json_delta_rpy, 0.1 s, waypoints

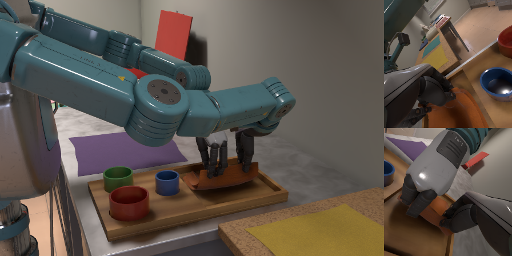R 575 -121 66, 0 1 -100, 7 100 1, 0, tips 18 39 124, 22 52 126, 8 48 124. L 485 -131 67, 0 0 -100, -27 96 0, 0, tips 15 -38 124, 22 -52 126, 6 -53 125. Base. Camera 190 -990 498, 26 90 -34, 96 -28 0

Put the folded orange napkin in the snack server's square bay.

{"right": {"position": {"x": 1.1, "y": -12.2, "z": -23.0}, "rotation": {"roll": -0.2, "pitch": 0.0, "yaw": -0.5}, "thumb": {"thumb_x": 0.0, "thumb_y": 23.0, "thumb_z": -11.0}, "index": {"index_x": -2.0, "index_y": -15.0, "index_z": -7.0}, "middle": {"middle_x": -3.0, "middle_y": -3.0, "middle_z": -3.0}}, "left": {"position": {"x": 1.2, "y": -12.1, "z": -24.0}, "rotation": {"roll": -0.1, "pitch": -0.3, "yaw": 0.1}, "thumb": {"thumb_x": 3.0, "thumb_y": -23.0, "thumb_z": -10.0}, "index": {"index_x": -2.0, "index_y": 14.0, "index_z": -7.0}, "middle": {"middle_x": -1.0, "middle_y": 5.0, "middle_z": -3.0}}, "base": {"forward": 0.2, "left": -0.1, "turn_left": 0.0}}
